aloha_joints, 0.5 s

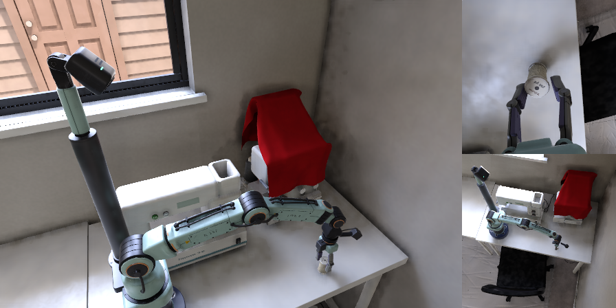R joints 7 69 6 51 10 59 -15, 528 -54 52, 1 0 -100, 2 -100 0, 36. Camera 52 -485 860, 30 77 -56, 93 -37 -2
[0.126, 1.212, 0.101, 0.891, 0.178, 1.027, -0.261, 0.39]

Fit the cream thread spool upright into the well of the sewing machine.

[0.127, 1.150, 0.103, 0.940, 0.182, 1.040, -0.260, 0.21]
